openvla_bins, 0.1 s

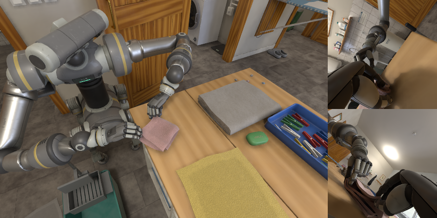R -100 91 626, 81 26 52, 55 -64 -54, 5, tips 13 32 104, 18 48 105, 3 50 105, -11 48 103, -23 49 92. L -36 38 699, 2 91 41, 81 -25 52, 10, tips 13 -23 105, 12 -56 105, 5 -36 61, -8 -34 54, -18 -33 49. Camera 563, 0 -67 -74

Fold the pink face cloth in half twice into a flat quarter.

128 127 128 128 128 128 51 128 128 128 128 128 128 128 128 128 127 129 129 129 128 128 128 128 128 128 128 128 28 128 128 128 128 128 128 128 128 128 128 128 128 128 128 128
